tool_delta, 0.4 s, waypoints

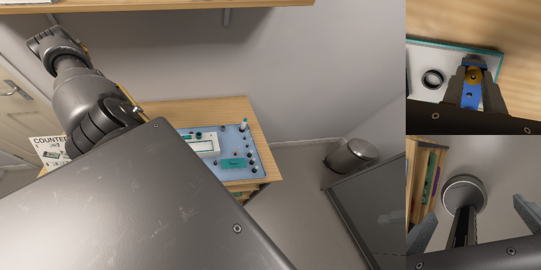R 409 341 -12, 0 100 0, 62 0 -78, 110. L -463 669 569, 0 100 0, 100 0 5, 24. Base. Head 52 54. Camera 733, 0 81 59, 100 0 0

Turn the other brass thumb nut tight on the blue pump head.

R500500500 L500500500500500520490 B500500500 E499500
